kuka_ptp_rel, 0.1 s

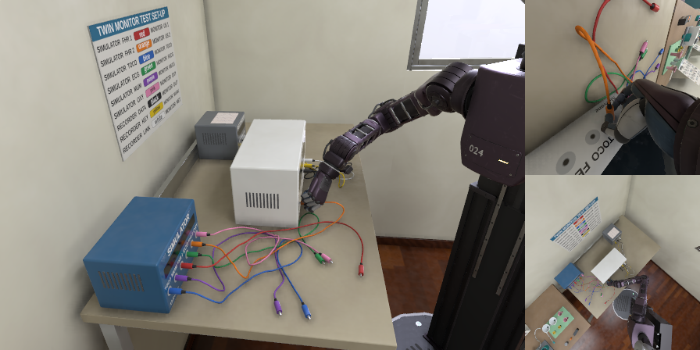R joints -31 54 10 126 32 -53 -53, 362 -356 49, 45 -59 -67, 46 80 -39, 2, tips 16 28 91, 15 48 91, 6 37 52, -9 36 47, -18 35 43. Torso joints 713. Base. Camera 847 413 666, -36 -79 -49, -90 44 -4

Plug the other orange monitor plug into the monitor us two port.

PTP_REL {A1 -2.13, A2 -0.58, A3 1.93, A4 -0.94, A5 2.33, A6 4.74, A7 -1.06}
GRIP(0.0)
